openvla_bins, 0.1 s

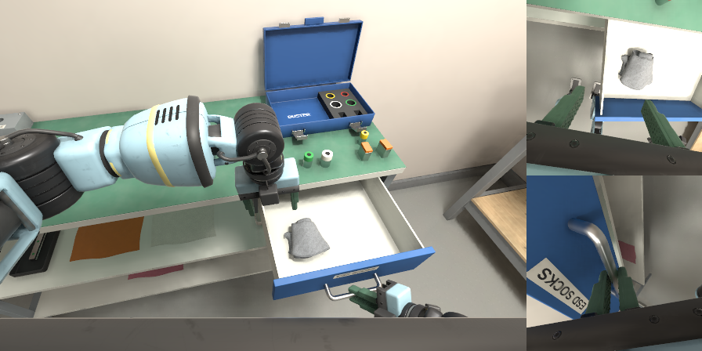R 219 283 604, -55 0 83, 14 99 9, 12. L 20 66 542, 14 61 78, 99 -15 -5, 80. Base. Head 0 50. Camera 1394, 0 -64 -77

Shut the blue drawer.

128 128 128 128 128 128 1 117 128 123 127 124 137 186 128 128 128 128 128
